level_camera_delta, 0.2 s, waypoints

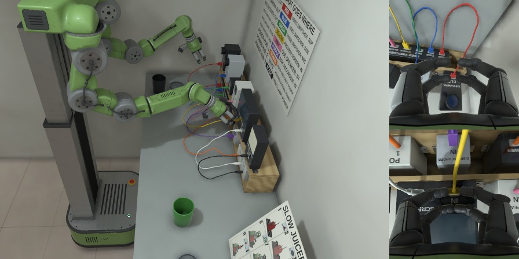R 273 907 1087, 83 56 7, -8 0 100, 17, tips 18 -16 130, 18 17 131, -18 7 129, -18 -7 129. L 114 882 1551, 45 88 14, -29 0 96, 11, tips 18 13 130, 18 -13 130, -18 -13 131, -18 13 131. Base. Camera 1070, 6 68 73, 100 -9 0

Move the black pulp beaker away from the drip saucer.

R489492499500500500501t500500500i500500500m500499499r500501499 L495496499500505500513t500509501i500492500m500491500r500509500 B500500500
